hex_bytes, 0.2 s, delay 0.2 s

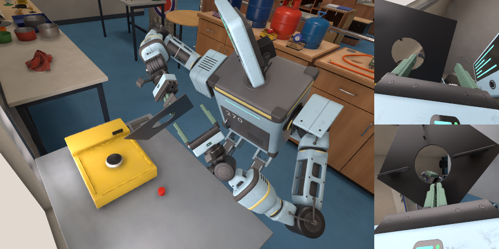R -16 461 599, 35 39 -85, -41 88 24, 4. L 43 441 544, -62 -60 49, 78 -53 34, 96. Base. Camera 792, 5 66 75, 100 -8 0

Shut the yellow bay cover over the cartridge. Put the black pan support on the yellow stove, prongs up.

8E89FC7F5656794637FFF8788015AB800800800000800800800
